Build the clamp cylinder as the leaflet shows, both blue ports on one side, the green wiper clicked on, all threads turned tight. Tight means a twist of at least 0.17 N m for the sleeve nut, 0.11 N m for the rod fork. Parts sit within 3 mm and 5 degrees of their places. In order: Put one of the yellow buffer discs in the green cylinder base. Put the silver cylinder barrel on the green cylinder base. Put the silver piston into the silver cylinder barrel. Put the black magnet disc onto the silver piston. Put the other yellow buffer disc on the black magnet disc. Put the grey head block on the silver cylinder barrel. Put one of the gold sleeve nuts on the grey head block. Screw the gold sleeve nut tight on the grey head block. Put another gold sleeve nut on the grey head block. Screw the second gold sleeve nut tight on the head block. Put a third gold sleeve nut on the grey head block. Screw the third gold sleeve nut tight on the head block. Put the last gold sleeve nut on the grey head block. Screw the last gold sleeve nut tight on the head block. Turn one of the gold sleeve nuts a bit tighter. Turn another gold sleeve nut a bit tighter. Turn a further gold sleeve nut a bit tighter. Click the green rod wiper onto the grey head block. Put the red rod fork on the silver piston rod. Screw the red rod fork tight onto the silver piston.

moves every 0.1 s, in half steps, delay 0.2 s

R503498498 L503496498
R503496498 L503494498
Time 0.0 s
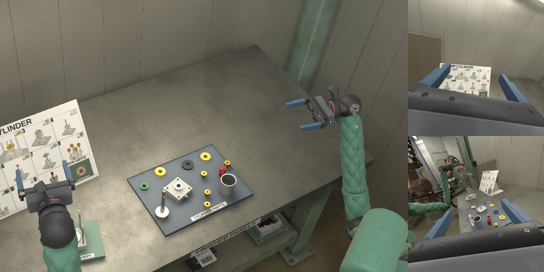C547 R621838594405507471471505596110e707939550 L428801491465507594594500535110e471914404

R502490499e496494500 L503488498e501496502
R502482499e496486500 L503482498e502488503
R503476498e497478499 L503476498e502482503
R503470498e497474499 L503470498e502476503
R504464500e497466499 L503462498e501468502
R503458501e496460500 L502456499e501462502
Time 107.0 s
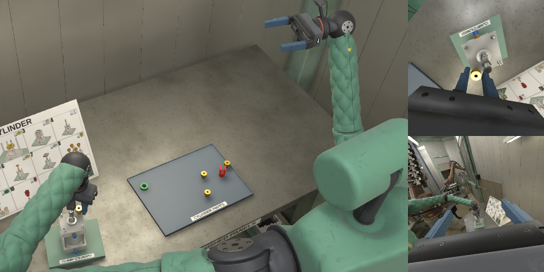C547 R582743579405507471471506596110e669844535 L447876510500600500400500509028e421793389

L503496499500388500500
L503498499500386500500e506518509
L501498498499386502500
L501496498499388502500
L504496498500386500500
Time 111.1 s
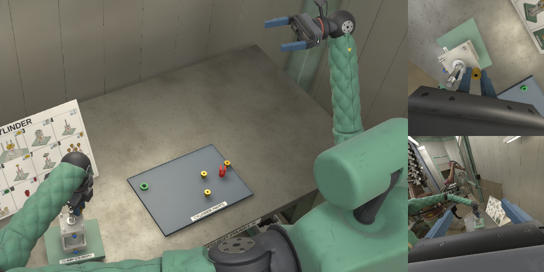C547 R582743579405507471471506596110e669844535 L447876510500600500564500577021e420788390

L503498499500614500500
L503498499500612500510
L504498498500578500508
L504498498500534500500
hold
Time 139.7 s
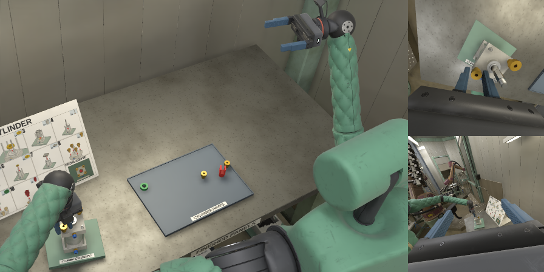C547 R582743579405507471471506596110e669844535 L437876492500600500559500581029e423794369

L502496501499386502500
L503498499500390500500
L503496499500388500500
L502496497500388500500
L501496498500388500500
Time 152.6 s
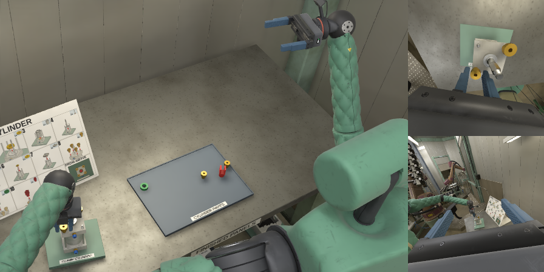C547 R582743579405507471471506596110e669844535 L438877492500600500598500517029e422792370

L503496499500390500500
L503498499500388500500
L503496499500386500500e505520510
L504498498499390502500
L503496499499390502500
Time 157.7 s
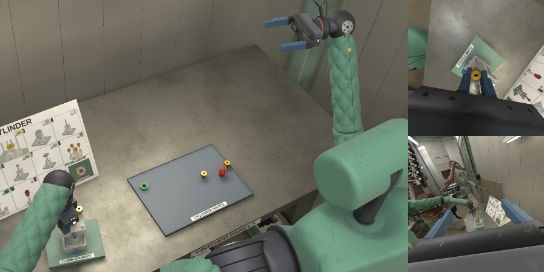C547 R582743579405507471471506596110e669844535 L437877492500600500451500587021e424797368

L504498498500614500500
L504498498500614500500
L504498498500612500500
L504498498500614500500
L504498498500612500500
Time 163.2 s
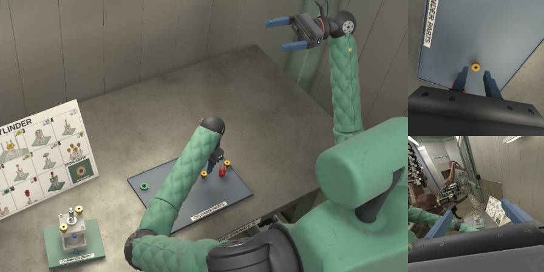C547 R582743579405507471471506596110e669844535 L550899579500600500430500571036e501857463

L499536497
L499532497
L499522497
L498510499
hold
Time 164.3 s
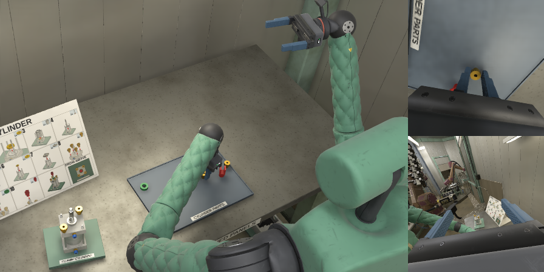C547 R582743579405507471471506596110e669844535 L550908579500600499429500570021e502858462

hold
L498486496
L494472494501496498500
L482452488501484498500
L466440475500468500500
L440440461500448500500
L421448449500430500500
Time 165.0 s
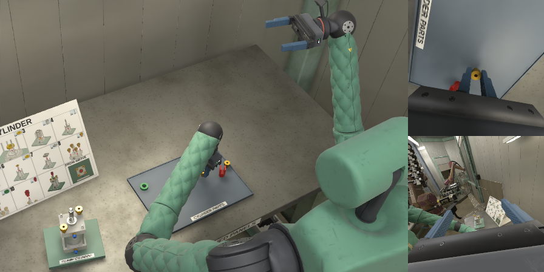C547 R582743579405507471471506596110e668844535 L548901577500600500423500564021e500859459

L407452441500418500500
L405460440499414502500
L403462439497412501500
L400462437497410501500e495522449
L403462437499412502500e457500453
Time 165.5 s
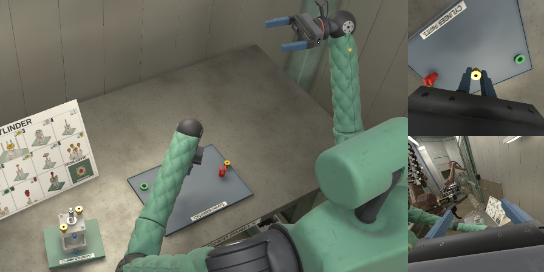C547 R582743579405507471471505596110e669844535 L526888563500600500400500500021e496866443

L405462438499412502500e415474454
L397460438500410500500e391454450
L399460439501410498500e388444448
L400460437500410500500e387436446
L402460438498412499500e390428445
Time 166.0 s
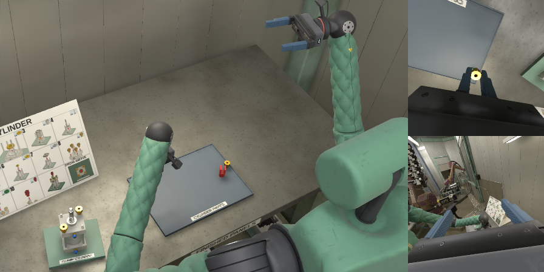C547 R582743579405507471471506596110e669844535 L500878547500600500432500427021e474860426

L405460438499412497500e394420443
L405460438500410500500e395410438
L408462440500414500500e401402440
L405460440500414500500e420410440
L405460440501412498500e453446441
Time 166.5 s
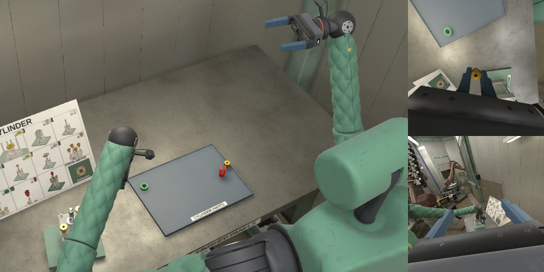C547 R582743579405507471471505596110e669844535 L473868531499600500508500400021e445837408

L406462439500412500500
L411468439500414500500
L410474441499416502500
L423490450499428502500
L438504460499440502500
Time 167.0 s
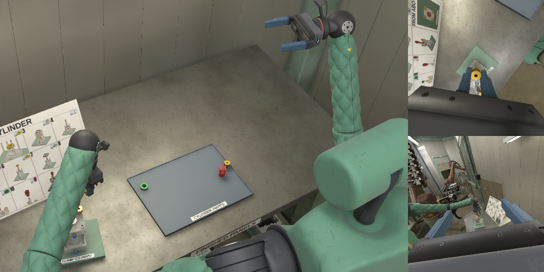C547 R582743579405507471471505596110e669844535 L448859515500600501578500438021e437828389

L453522469500454500500
L465536477500466500500e507510486
L483536486499482502500
L494528491499492502500
L501512498
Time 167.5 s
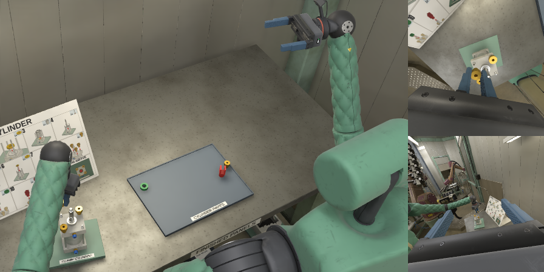C547 R582743579405507471471506596110e669844535 L433865506500600500598500478021e438829380

L503500499
hold
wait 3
L506496499
L507496500
hold
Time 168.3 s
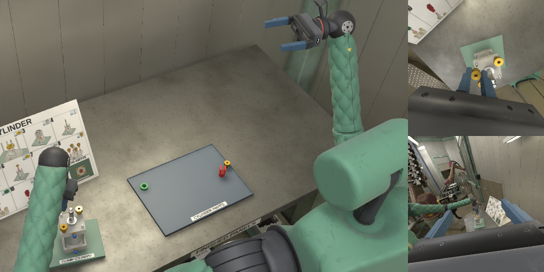C547 R582743579405507471471506596110e669844535 L433868505500600500598500480021e438829380

hold
hold
L501502498500506500500
L501508498500510500500
L504512498502512501500
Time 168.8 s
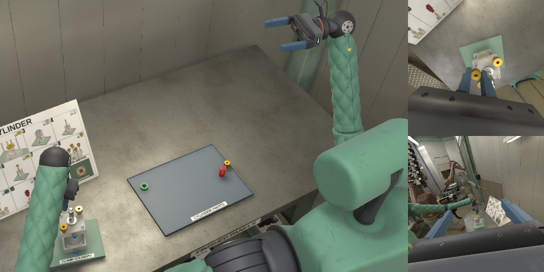C547 R582743579405507471471506596110e669844535 L433868506500600500598500478021e438829380

L504512498502512501500
L503512499500510500500
L503510499500506500500
L501506498
hold
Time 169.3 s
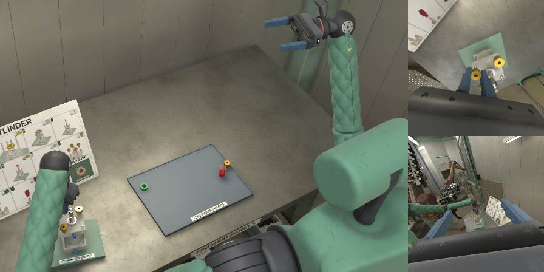C547 R582743579405507471471506596110e669844535 L434873506500600500595500469021e438830380

L502498497
L504498498
hold
L503498499
L503500499
L502500501
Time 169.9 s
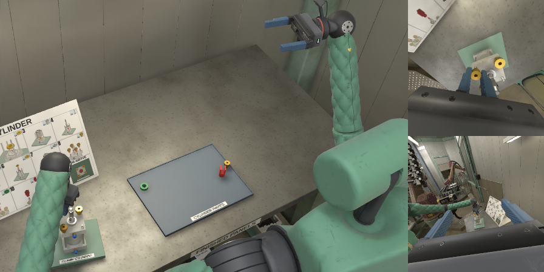C547 R582743579405507471471505596110e669844535 L433874506500600500595500469021e439830379

L501500498
hold
hold
hold
L504500498
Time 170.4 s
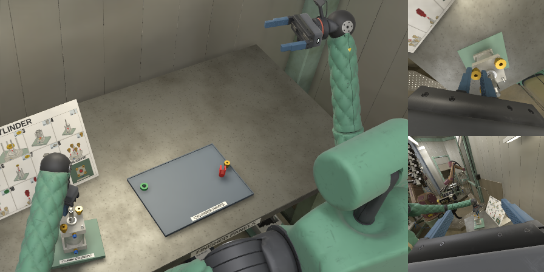C547 R582743579405507471471506596110e669844535 L433874506500600500595500469021e439830379

L503504499
L503506499
L503504499500508500500
L504502498500550500500
L504500498500594500500
L504500498500614500500
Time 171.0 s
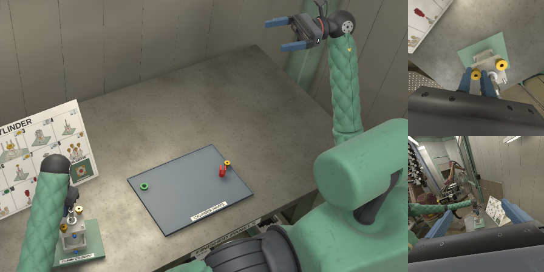C547 R582743579405507471471505596110e669844535 L433876506500600500590500456021e438829379

L504500498500614500500e476460511
L504500498500612500500
L505500496500612500500
L505500496500614500500
L502500497499616502500
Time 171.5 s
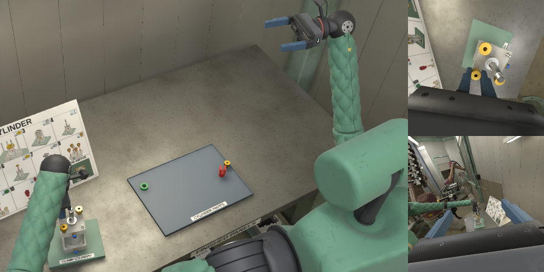C547 R582743579405507471471506596110e669844535 L434876506500600500507500400021e431818379

L502500497500616500500
L502500497500616500500
L502500497500612500500
L502500497500612500500
L502500497500614500500
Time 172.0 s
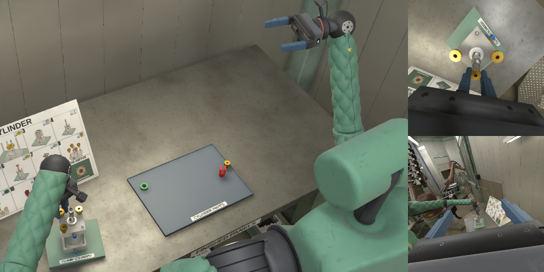C547 R582743579405507471471506596110e669844535 L433876505500600500416500445021e428810379

L502500497500616500500
L502500497500614500500
L502500497500616500500
L502500497500612500500
L501500498500612500500
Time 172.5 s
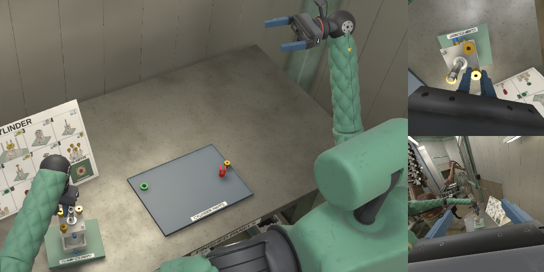C547 R582743579405507471471506596110e669844535 L433876505500600500407500536021e425804380

L501500498500614500500
L503500499502614501500
L503500499500616500500
L503500499500614500500
L503500499500614500500
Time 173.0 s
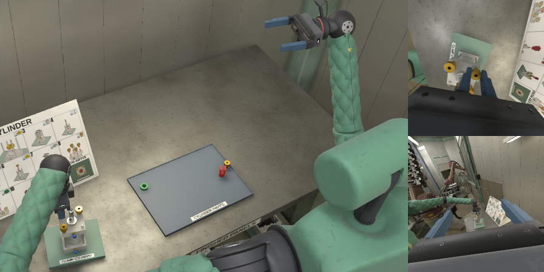C547 R582743579405507471471505596110e669844535 L433876506500600500485500599021e424800381

L503500499500614500500e496492517
L504500498500614500500
L504500498500614500500
L504500498500612500510
L504500498500576500508
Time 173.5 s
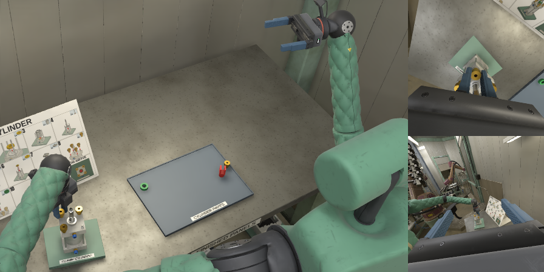C547 R582743579405507471471505596110e669844535 L433876506500600500578500562021e422796382

hold
L503496499500506500500
hold
hold
L501494498502452501500
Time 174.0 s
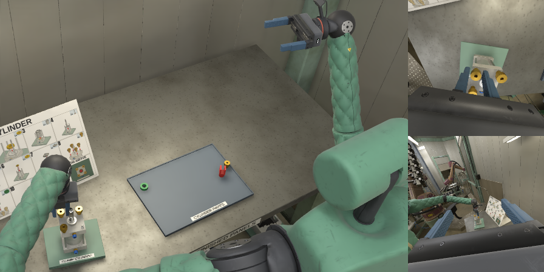C547 R582743579405507471471506596110e669844535 L433877506500600500598500522029e422796382

L501496498502406501500
L502496497500390500500
L504498498500386500500
L503496499500386500500
L504496498500388500500
